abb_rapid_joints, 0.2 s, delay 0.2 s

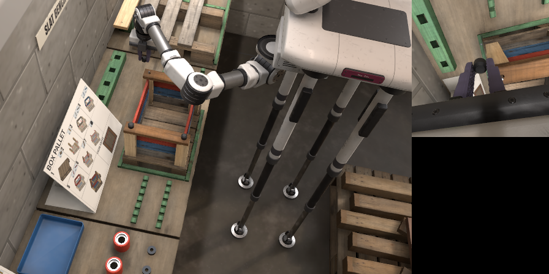R joints -52 102 81 103 77 96 37, 731 -8 265, 1 0 -100, -100 0 -1, 21. Torso joints 683. Base. Camera 413 1268 1583, 0 -59 -81, -98 -17 12
MoveAbsJ [-51.7,101.6,80.8,102.6,77.1,96.1,37.3], vmax, fine, tool0;
g_MoveTo 20.9;
Set_torso [682.7];
Set_base [0.0,0.0,0.0];

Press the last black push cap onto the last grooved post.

MoveAbsJ [-62.5,101.2,78.2,107.5,75.9,97.7,42.6], vmax, fine, tool0;
g_MoveTo 0.0;
Set_base [0.0,-0.2,0.0];
